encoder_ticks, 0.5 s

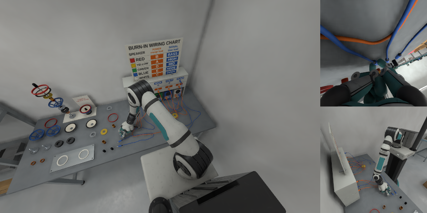R joints -23 65 94 65 45 -150, 471 345 5, -27 58 -77, -33 70 63, 30, tips 0 40 61, -15 10 72, 12 11 144, -9 9 142, 11 1 75. Torso joints 780. Base. Camera 12 164 918, 57 -20 -80, -33 -94 0
1790,2782,3123,2786,2555,342,30,0,40,61,-15,10,72,12,11,144,-9,9,142,11,1,75,780,0,0,2048

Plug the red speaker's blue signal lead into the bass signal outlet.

1789,2761,3140,2778,2552,359,13,0,36,84,6,-2,24,3,5,139,4,3,134,-5,5,20,780,0,0,2048
